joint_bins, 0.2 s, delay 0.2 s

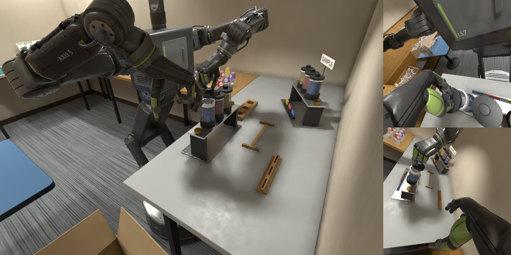R joints 119 81 -96 98 123 -85 -41, 401 -372 365, -1 -1 -100, 46 89 -1, 77, tips 15 1 124, 24 92 125, 6 93 126, -10 40 66, -21 39 59. L joints 105 18 -94 104 135 -64 -58, 296 -60 296, -1 0 -100, 71 71 -1, 10, tips 15 -29 124, 23 -50 123, 4 -59 125, -10 -43 55, -22 -42 50. Torso joints 464. Base. Camera 683 -686 573, -52 68 -53, 81 58 -6

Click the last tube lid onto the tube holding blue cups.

128 128 128 128 128 128 127 203 128 128 128 128 128 128 128 128 128 128 128 128 128 128 128 128 127 128 128 128 128 128 0 127 133 131 128 125 129 129 126 130 128 128 128 128 128 128 128 128 128 128
